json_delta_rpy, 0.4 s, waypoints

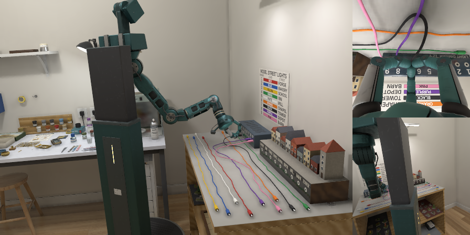R 315 -516 53, 35 -53 -77, 94 16 31, 1, tips 0 -10 137, 9 5 137, -5 3 134. Base. Camera -1257 -939 572, 86 45 -24, 45 -89 -7

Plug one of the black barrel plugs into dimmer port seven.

{"arm": {"position": {"x": 5.2, "y": -19.5, "z": -13.4}, "rotation": {"roll": 0.0, "pitch": 0.0, "yaw": -2.5}, "grip": 0.00, "thumb": {"thumb_x": 0.0, "thumb_y": 11.0, "thumb_z": -7.8}, "index": {"index_x": -13.0, "index_y": -8.0, "index_z": -10.9}, "middle": {"middle_x": 10.0, "middle_y": -6.0, "middle_z": -7.8}}, "base": {"forward": 0.2, "left": 0.0, "turn_left": 0.0}}
